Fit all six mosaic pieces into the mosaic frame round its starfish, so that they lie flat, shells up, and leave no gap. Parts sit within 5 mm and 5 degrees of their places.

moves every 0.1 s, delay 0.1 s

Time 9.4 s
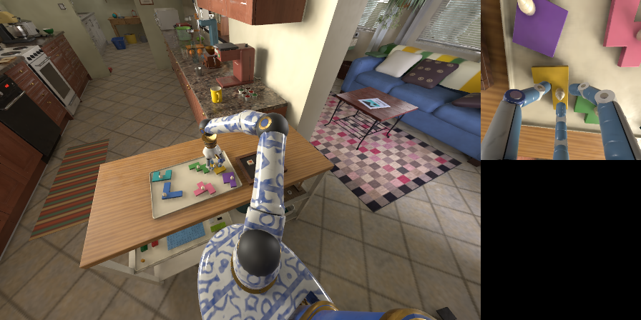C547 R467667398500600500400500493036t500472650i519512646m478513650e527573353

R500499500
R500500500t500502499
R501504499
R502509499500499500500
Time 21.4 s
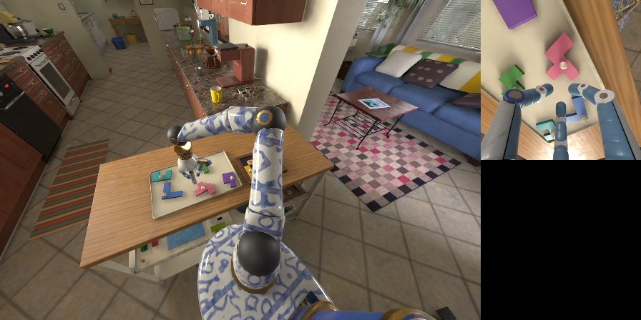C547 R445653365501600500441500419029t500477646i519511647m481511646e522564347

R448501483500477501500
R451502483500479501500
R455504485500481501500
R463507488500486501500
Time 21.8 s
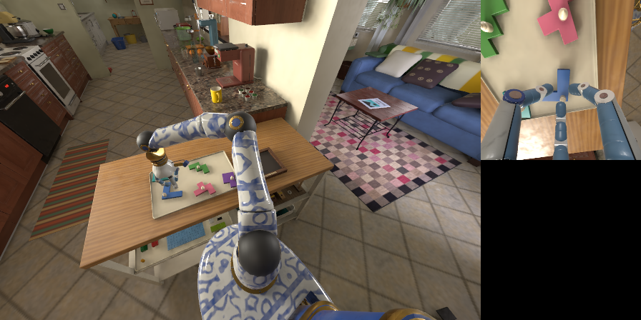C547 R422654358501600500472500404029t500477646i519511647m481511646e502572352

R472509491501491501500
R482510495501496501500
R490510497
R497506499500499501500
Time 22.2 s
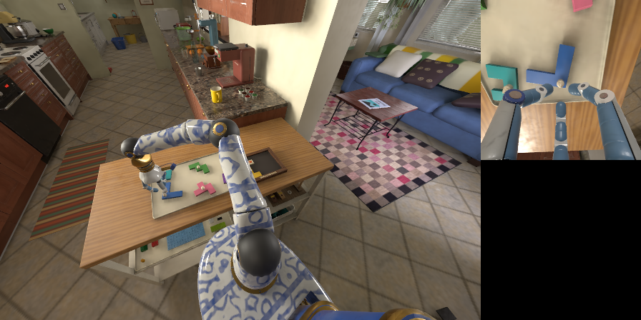C547 R411658354501600500484500401029t500477646i519511647m481511646e490578352

hold
hold
hold
hold
R500506500500501500500
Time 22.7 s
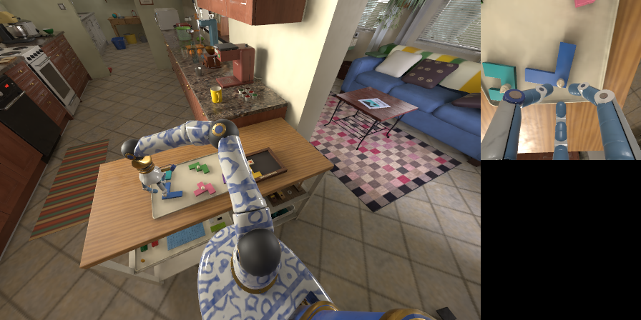C547 R410659354500600500485500401029t500477646i519511647m481511646e490579352

R500512500
R501515500
R501516500
R500515500
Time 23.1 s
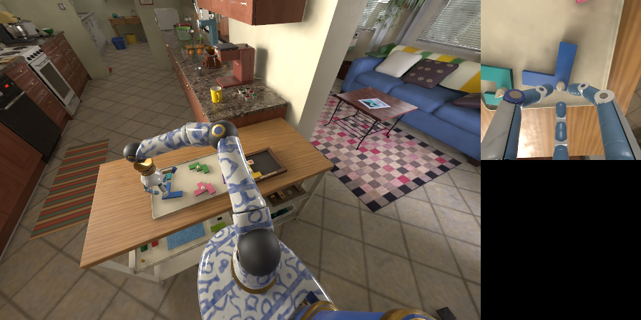C547 R411664354500600500484500401029t500477646i519511647m481511646e489581353

R500512500
R501508500e499500500
R501506500
R500503500
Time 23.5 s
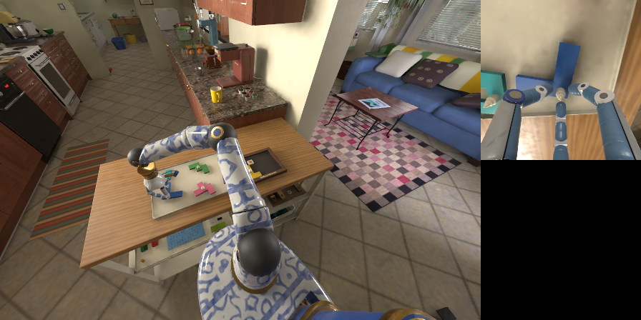C547 R411669354500600500484500401029t500477646i519511647m481511646e488583353

hold
hold
Rt500502500i497498500m502499500
Rt500504500i496497500m504498500
Ri496497500
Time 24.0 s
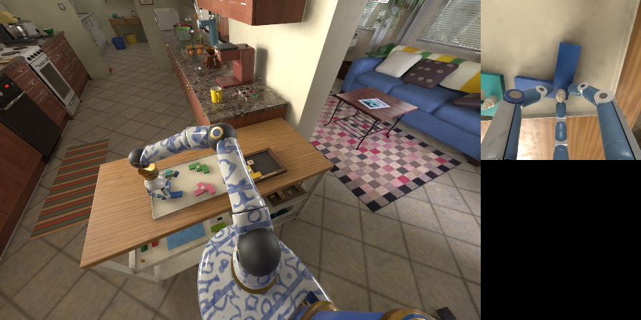C547 R411670354500600500484500401027t500478646i518511647m481511646e488583354

Rt500504500i495497500m504497500
Rt500504500i495498500m504497500
Rt500504500i495498500m504497500
Rt500504500i495497500m504498500
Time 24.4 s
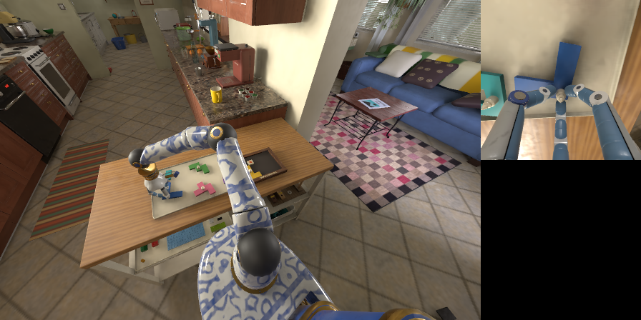C547 R411670354500600500484500401016t500483646i513508647m486508647e488583354

Rt500504501i499499500m501500500
Rt500502499i496498498m504498498
Rt500505497i492495495m508495495
Rt500508495i487493492m512493493
Ri488493493
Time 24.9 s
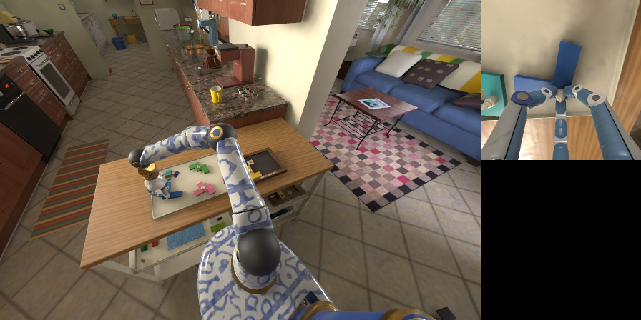C547 R411670354500600500484500401013t500485646i512506647m487507646e488583354

Ri489494494
hold
hold
R500490500
R501480500
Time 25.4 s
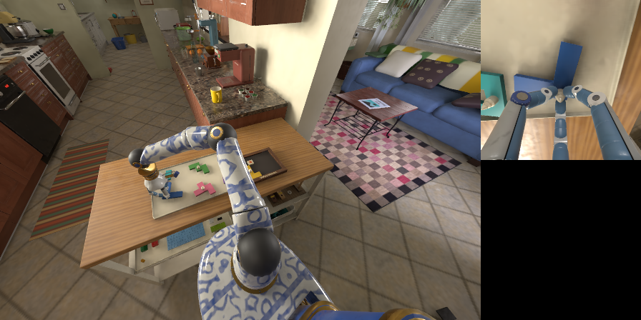C547 R411670354500600500484500401012t500486646i511506646m487507646e488583353

R507471503500502500500
R515466508500504500500
R530472516500513500500
R543481524500523500500
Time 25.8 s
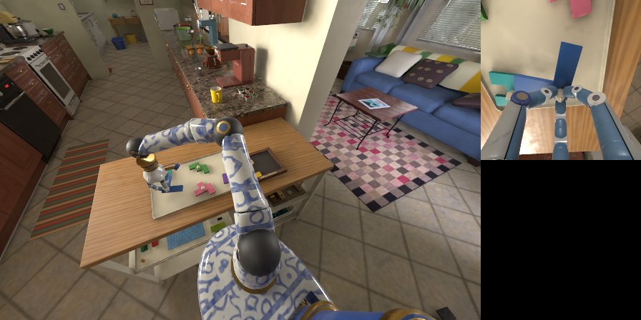C547 R416657357500600501478501402012t500486646i511506646m487507646e493577352

R550488528499530500500
R551495528499534499500
R552499529500535499500
R552500528500535499500
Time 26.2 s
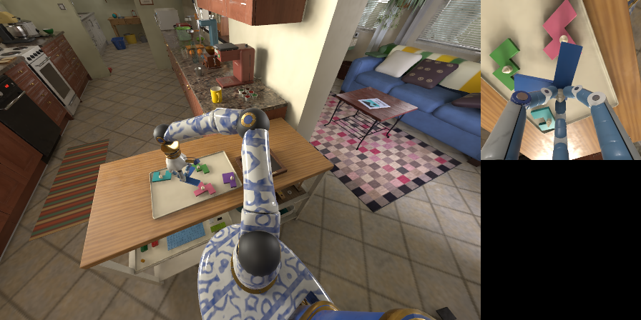C547 R438653369500600500436500423012t500486646i511506646m487507646e511568350

R552499528499535499500e531487487
R552499529500535500500
R552500529500535500500
R552500528500534499500
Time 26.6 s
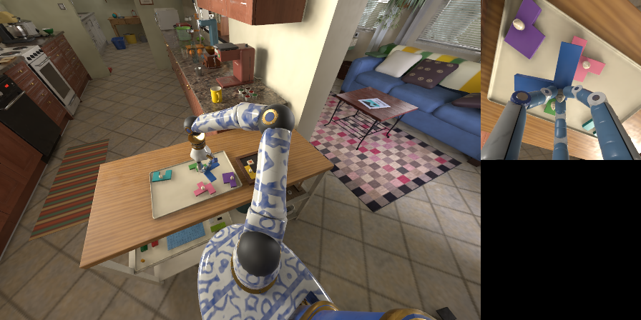C547 R461652382499600500405499468012t500486646i511506646m487507646e527562345

R551500528500535499500
R551499528500535499500
R552500528500535499500
R552500529500535499500e513499494
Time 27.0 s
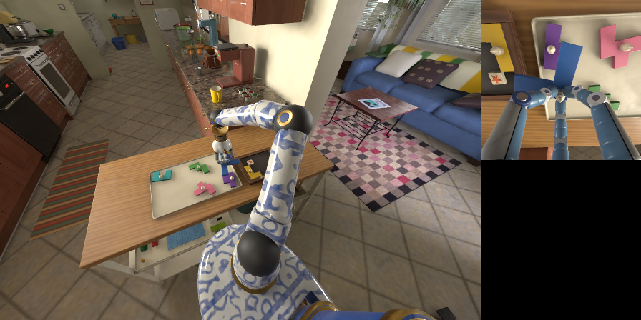C547 R484653394500600500402500521012t500486646i511506646m487507646e536561341

R551500528500534500500e511501496
R552499529500535500500e511504499
R552499529500535499500m511495495
R551500528500534499500e515514505
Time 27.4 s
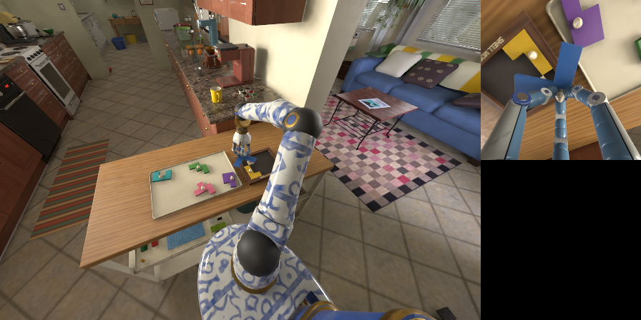C547 R507652407499600500428500569012t500486646i511506646m487507646e542562339

R551501528501534499500e519520507
R551503528501533499500e517524509
R548505527501530499500e515527510
R543509524501525499500e513528511
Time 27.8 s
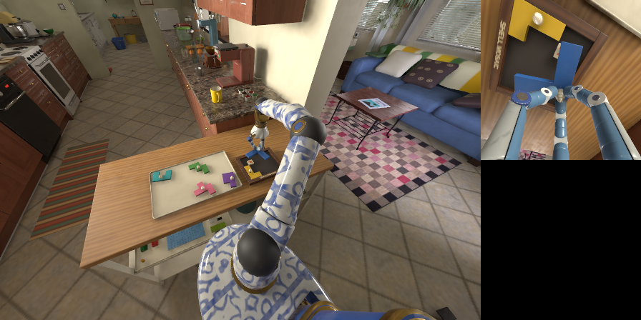C547 R530653420500600500471500596012t500486646i511506646m487507646e550570343

R533516518500516500500e507524510
R520520512501507500500
R509519506501502499500
R502515502
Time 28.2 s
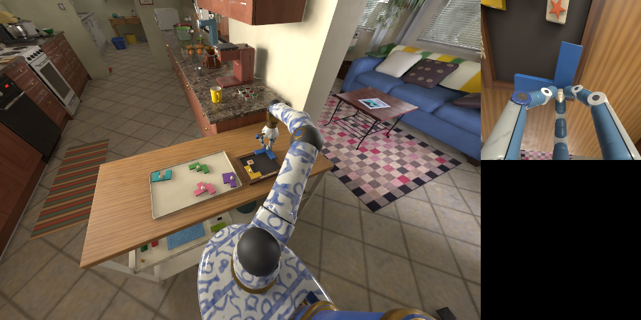C547 R543661426499600500492500600012t500486646i511506646m487507646e553581347

R499508500
R499502500
hold
hold
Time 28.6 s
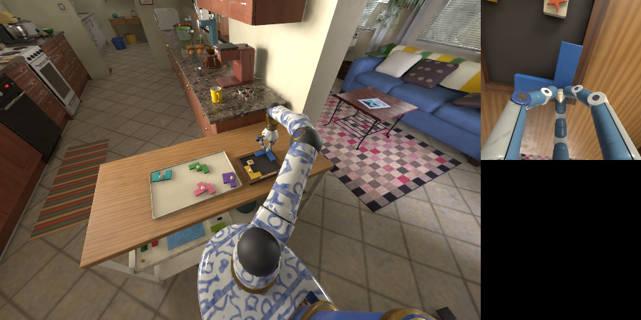C547 R543664427500600500492500600012t500486646i511506646m487507646e554583348

hold
R500502499500499500500
R500504500500498500500
R500506500500498500500
R500506500
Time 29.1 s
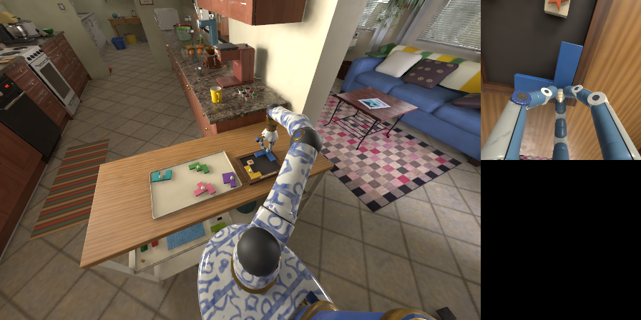C547 R543665427500600500490500600012t500486646i511506646m487507646e554584348

R501504502
R502503504
R501504503
R500504501
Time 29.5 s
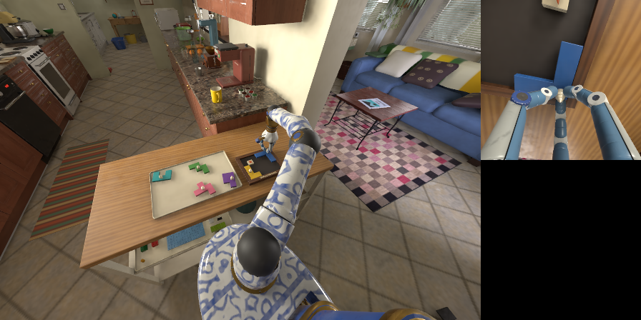C547 R544667428500600500490500599012t500486646i511506646m488507646e554586349

hold
R500501500
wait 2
R500499500t500504498i495497498m505498498
Rt500499500i499500500m501500500
R500499500i501500500m499500500
Rt500498500i501501500m499501500
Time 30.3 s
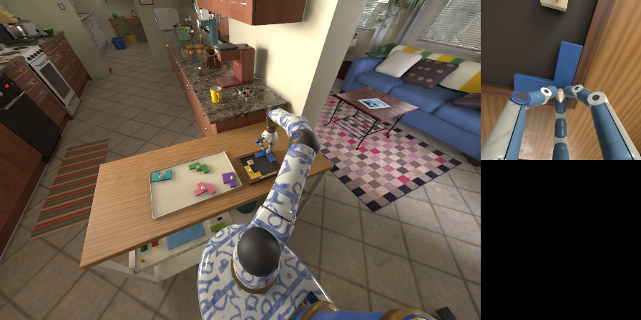C547 R543668428500600500490500599014t500484646i512507647m487507647e553586349

R500499500i502501499m498501499
Rt500497500m498502500
Rt500494500i507504500m495503500
Rt500495500i506504500m495503500
hold
R500498500
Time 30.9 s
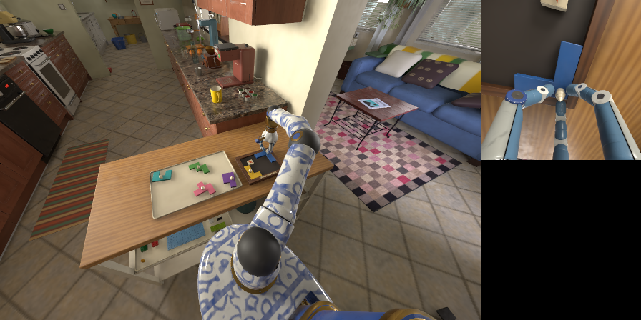C547 R543667428500600500490500599025t500479646i517510647m482510646e553586349

R500490500
R498481498500499500500
R489474489500494500500
R479472480500487500500
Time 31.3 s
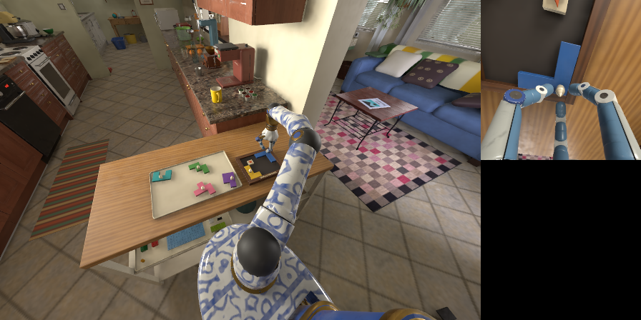C547 R543663428500600500489500599029t500478646i519511646m481511646e553584348

R468478469500478500500
R460486461499469500500
R456493457499464500500
R455498457499464500500
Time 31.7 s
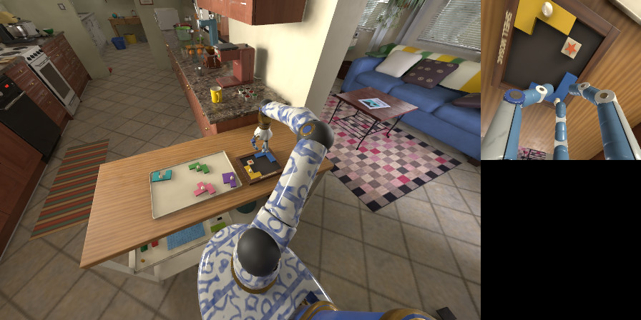C547 R530654415501600501458499591029t500478646i519511646m480511646e555571340

R455499457499463501500
R455500457499464501500e497487490
R457502459499465500500
R460504462498468500500
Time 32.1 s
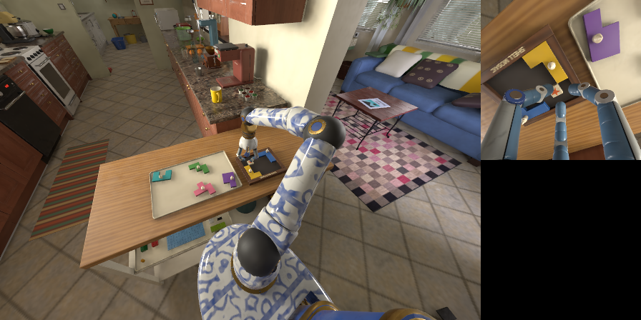C547 R510653396500600501416500554029t500478646i519511646m480511646e555563333

R466506467498474501500
R473508474499480501500
R482511483499488501500
R490511491499495501500
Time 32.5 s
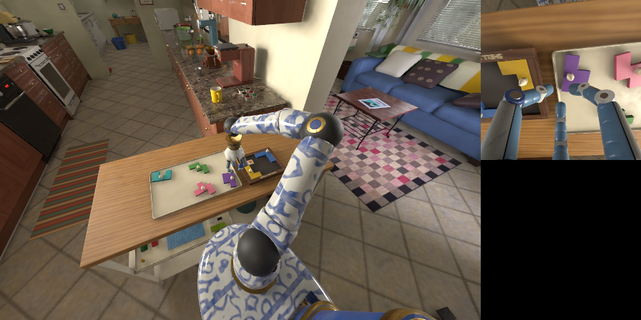C547 R495656382501600501401501517029t500478646i519511646m480511646e552561333

R496507496
hold
hold
hold
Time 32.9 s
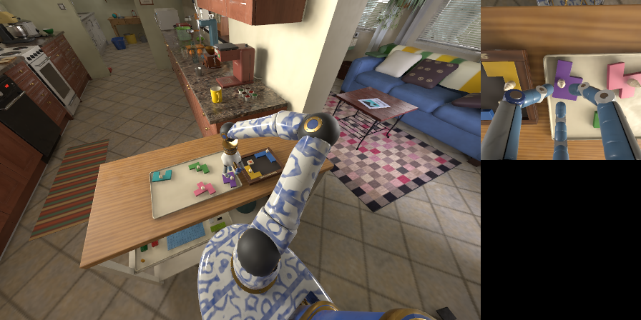C547 R492659379500600500401500512029t500478646i519511646m480511646e552563335

hold
R500506500
R499513500
R498517500500501500500
R499517500
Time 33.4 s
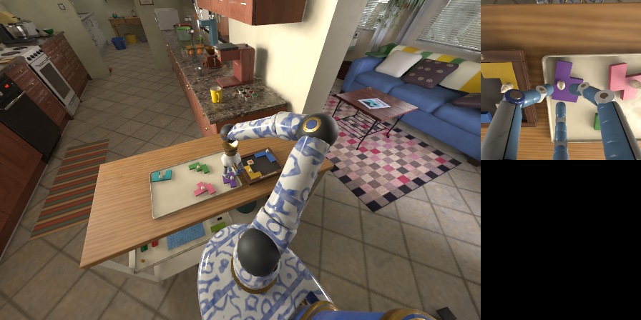C547 R492662379500600500401500512029t500478646i519511646m480511646e551564336

R500515500
R500512500
R500509500
R500506500
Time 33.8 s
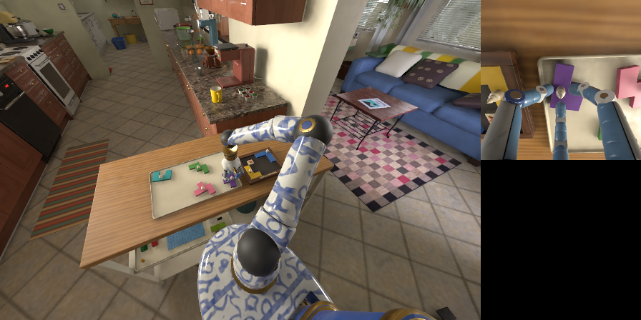C547 R492669379500600500401500513029t500478646i519511646m480511646e551567339

R500503500
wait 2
Rt500502500i498499500m502499500
Rt500504500i496498500m504498500
Rt500504500
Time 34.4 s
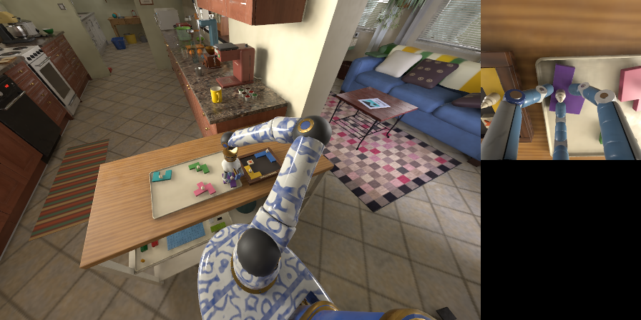C547 R492670379500600500401500513029t500478646i519511646m481511646e551568340

Rt500504500i496497500m504498500
Rt500504500i496497500m504498500
Rt500504500i496497500m504498500
Rt500504500i496498500m504498500
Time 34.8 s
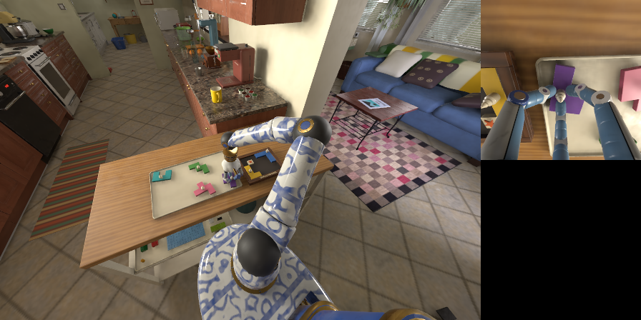C547 R492670379500600500401500513019t500483646i515509647m485509646e551568340

Rt500504500i496498500m504498500
Rt500501499i498499499m502499499
Rt500504497i494496496m506496496
Rt500507496i490494494m510494494
Rt500508496i489494494m511494494
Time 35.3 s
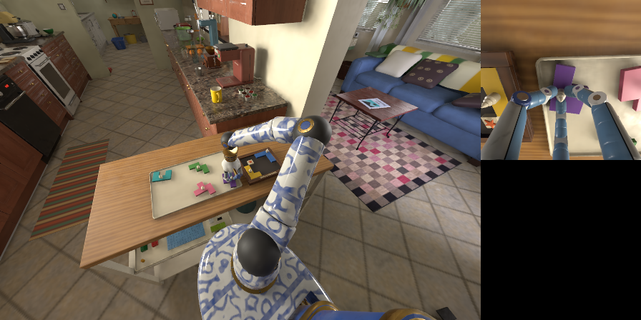C547 R492670379500600500401500513014t500485646i513507647m487508647e551568340

hold
hold
R500491500
R501482500
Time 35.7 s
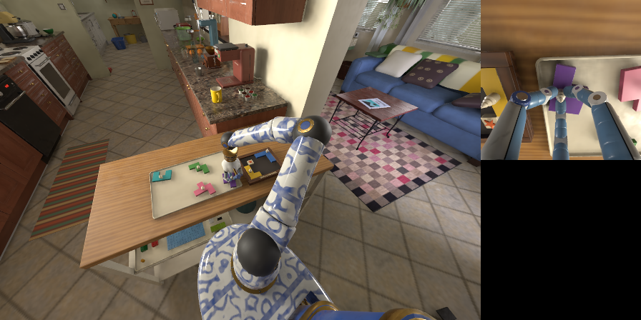C547 R492670379500600500401500513012t500486646i512507646m488507646e551568340

R505473502500504500500
R511467505500511500500
R518472508500525500500
R525482511500538500500
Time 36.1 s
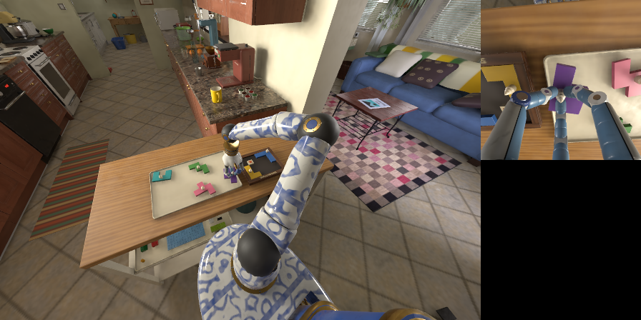C547 R494659380500600500402500521012t500486646i512507646m488507646e552562334

R527489513500544500500
R527493512499545500500
R526496511499544500500
R526498512500544499500
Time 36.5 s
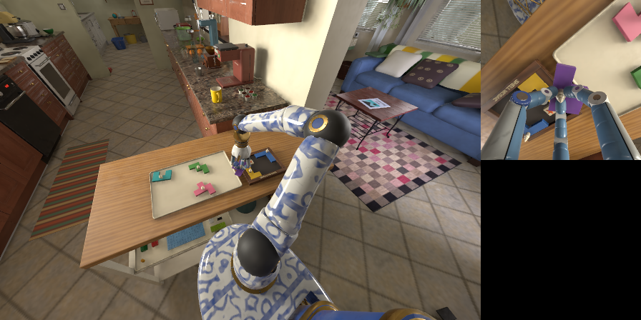C547 R505653385500600500434500575012t500486646i512507646m488507646e552556328

R526498512500544499500
R526499511500544499500
R527499511501544499500
R526500512501544500500
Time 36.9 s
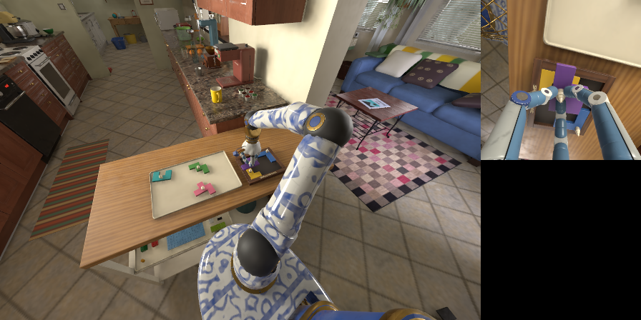C547 R517653390500600500496500600012t500486646i512507646m488507646e550554326

R526500512500544500500
R526501511500545499500e504504502
R525502511500544499500e511508503
R526503511500544500500e513510503
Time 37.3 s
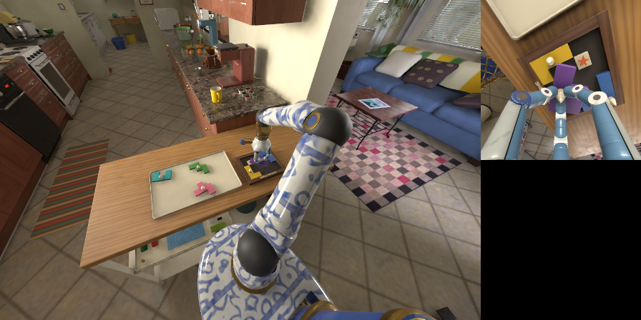C547 R529653395500600500560500580012t500486646i512507646m488507646e551554326

R526505511501544500500e513512503
R526508511501542499500e514514504
R522514510500532499500e515517507
R517519508500520500500e513517507
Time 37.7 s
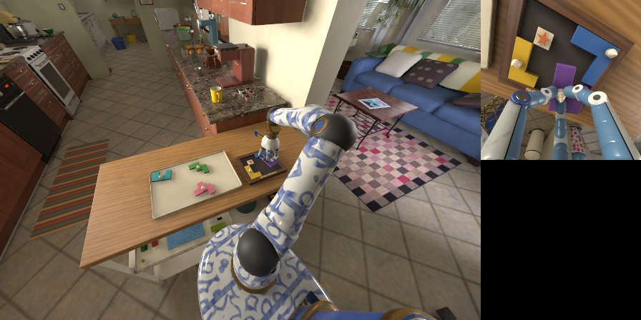C547 R540655400500600500597500525012t500486646i512507646m488507646e557560328

R509518504501509500500
R502513501
R499507499
hold
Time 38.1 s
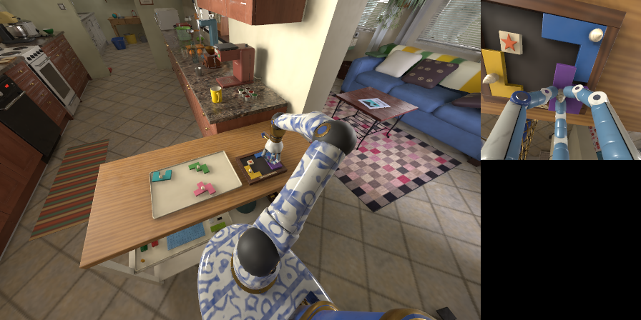C547 R545663403500600500600500506012t500486646i512507646m488507646e561565331

hold
hold
hold
R501501500499499500500
R502502500499498500500i491493495
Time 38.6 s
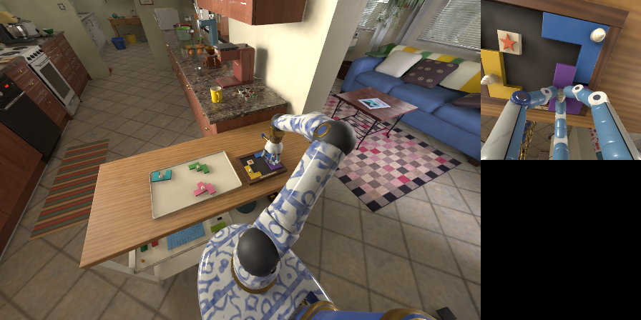C547 R545663402500600501600500507012t500486646i512507646m488507646e561565331

R501502501500498500500
R500501500
hold
hold
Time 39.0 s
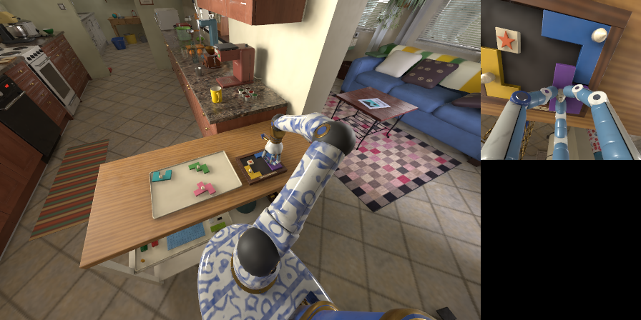C547 R545664402500600500600500509012t500486646i512506646m488507646e561566331

hold
R500501500
R500501501500501500500
R500502501
R500502500
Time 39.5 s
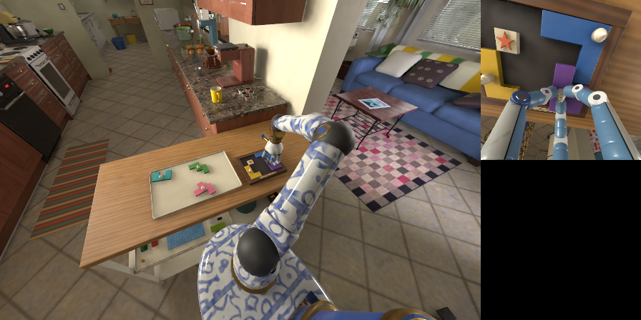C547 R545665403500600500600500508012t500486646i512506646m488507646e561566331

R500502499m509494495
R500503499i490494495
R502504500
R503504500e506506500
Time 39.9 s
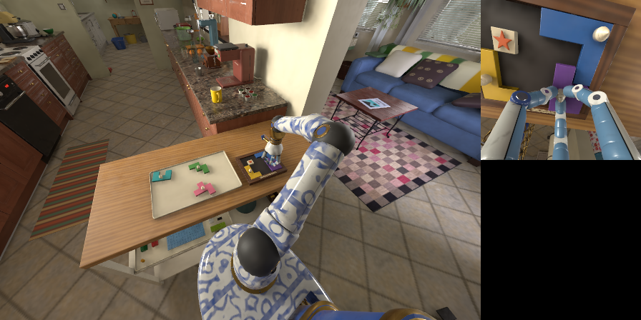C547 R546666403500600500600500508012t500486646i512506646m488507646e561567332

R502504499e508508500
R501504499e507507500
R500503500
hold
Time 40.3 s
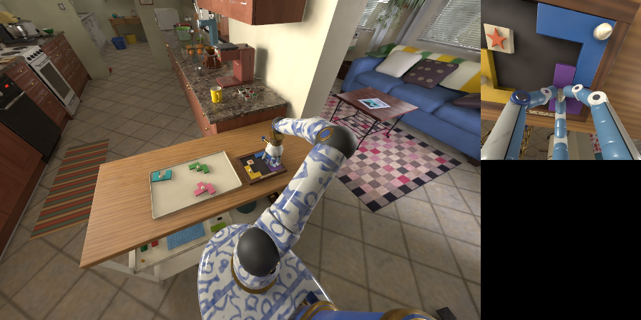C547 R546668402500600500600500508012t500486646i512506646m488506646e564570332

hold
R500500500t500504498i495497497m505497497
R500499500t500499500i499500500m501500500
R500498500i501500500m499500500
Rt500499500i501501500m499501500
Rt500498500i502501500m498501500
Rt500497500i502502500m498502500
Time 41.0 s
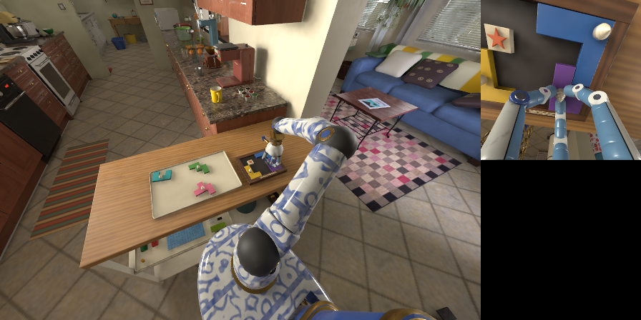C547 R546668402500600500600500508015t500484646i513506647m486507646e564570331

Rt500494500i506504500m495503500
Rm495503500
hold
R500499500i502502500
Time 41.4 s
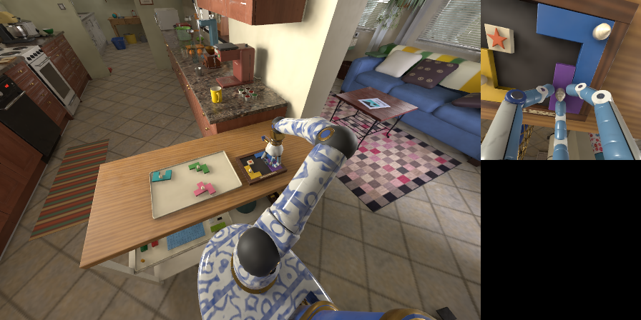C547 R546667402500600500600500508025t500478646i518509647m483510646e564570331

R500492500m499501500
R498483499
R490476495500499500500
R480473491500498500500
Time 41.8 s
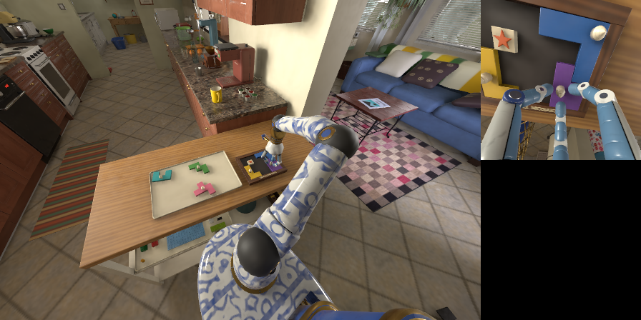C547 R546664402500600500600500508029t500477646i519511647m481511646e563568330

R466477486500497500500
R455485481499495500500
R449492479499494500500
R448496479499494500500
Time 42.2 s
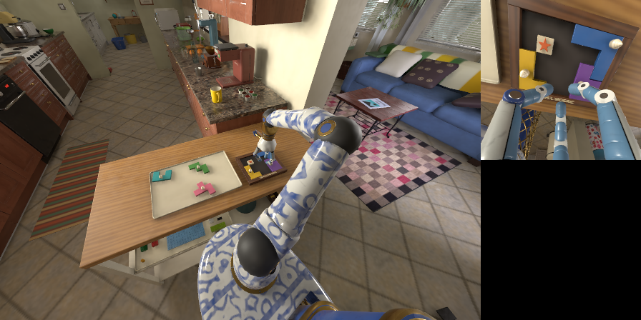C547 R532654396500600500599500513029t500477646i520511647m481511646e558559326

R447498478499494501500
R447499478500494501500
R449500478500494500500
R448500478499494500500
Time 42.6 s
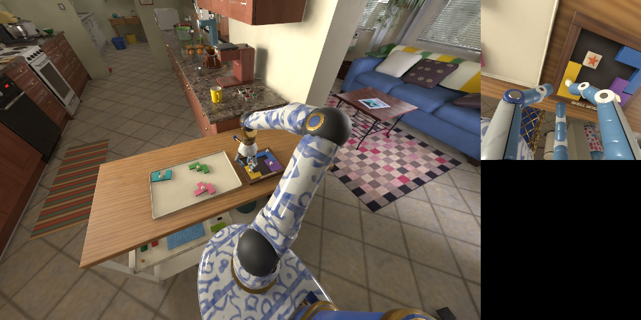C547 R509653387501600501597499522029t500477646i520511647m481511646e549553326

R448500478499494501500
R448500478500494501500
R449500478500494501500
R449501479499494501500
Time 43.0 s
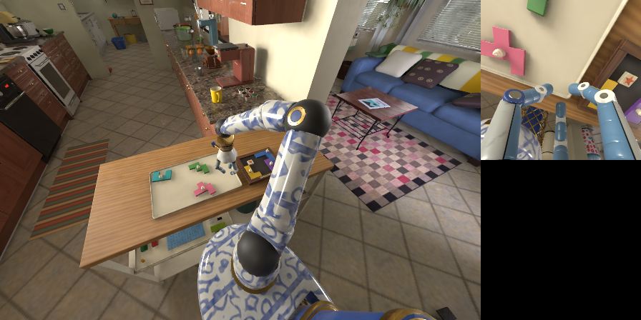C547 R485653377501600500595499531029t500477646i520511647m481511646e538551329

R453502480499494500500
R458504482500495500500
R464507485500496501500
R472508488500497501500
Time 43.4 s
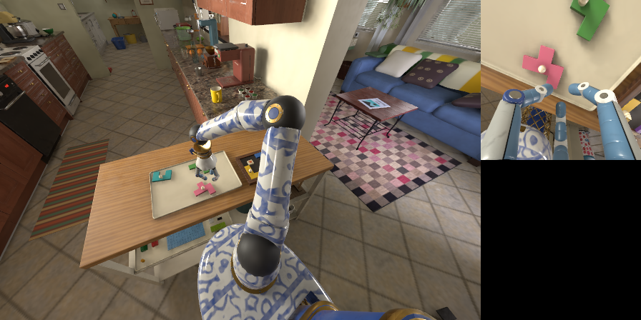C547 R464654368501600500592499540029t500477646i520511647m481511646e526551334

R482509492
R491509496
R496506499
hold
